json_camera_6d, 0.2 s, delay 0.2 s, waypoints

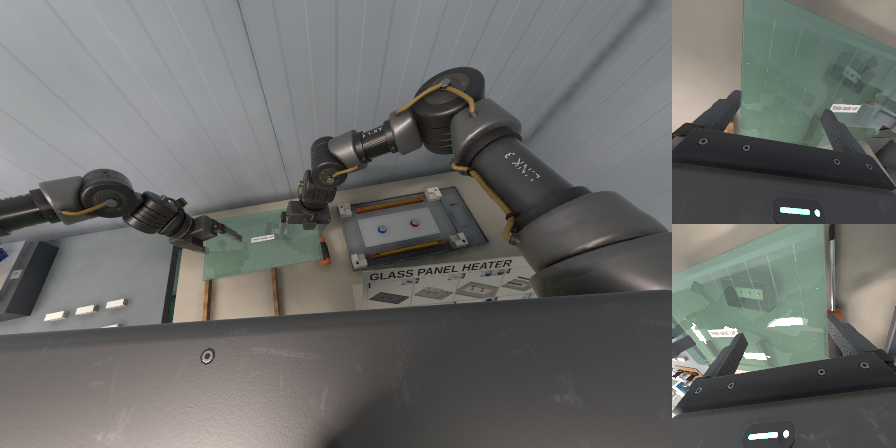R -109 19 700, -32 52 79, 93 0 38, 110. L -346 62 676, 32 42 85, 93 -33 -19, 110. Base. Camera 1551, 0 -49 -87
{"right": {"position": [-0.109, 0.019, 0.700], "rotation": [-0.193, -0.854, 0.484, 0.926, 0.004, 0.377], "gripper": 0.110}, "left": {"position": [-0.346, 0.062, 0.676], "rotation": [-0.198, -0.850, 0.489, 0.926, -0.325, -0.189], "gripper": 0.110}, "base": [0.000, 0.000, 0.000]}

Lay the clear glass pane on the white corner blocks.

{"right": {"position": [-0.039, 0.006, 0.702], "rotation": [-0.186, -0.852, 0.490, 0.922, 0.020, 0.386], "gripper": 0.110}, "left": {"position": [-0.263, 0.045, 0.680], "rotation": [-0.193, -0.853, 0.485, 0.923, -0.326, -0.205], "gripper": 0.110}, "base": [0.000, 0.000, 0.000]}
